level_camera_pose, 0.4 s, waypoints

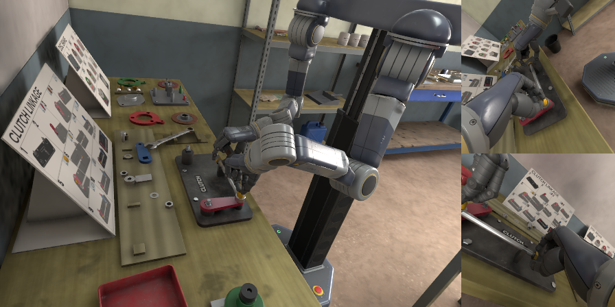R 38 481 759, -46 87 -18, -82 -50 -30, 14, tips 15 27 124, 15 67 125, 7 44 74, -10 40 66, -22 39 60. L 101 457 588, -1 100 2, 35 2 -94, 0, tips 15 -41 123, 24 -55 126, 6 -53 122, -10 -41 60, -22 -41 54. Base. Camera 527, 8 51 85, 99 -15 0
R509620440454587482418450470014t500500500i500500500m500500500r500500500l500500500 L525614397499600502535502406000t500500500i500500500m500500500r500500500l500500500 B500500500

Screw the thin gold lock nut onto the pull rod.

R509620440447582480423443471011t500504500i500497500r500501500l500500499 L525616397499600502535502406000t501497500i499505498m500498502l500500499
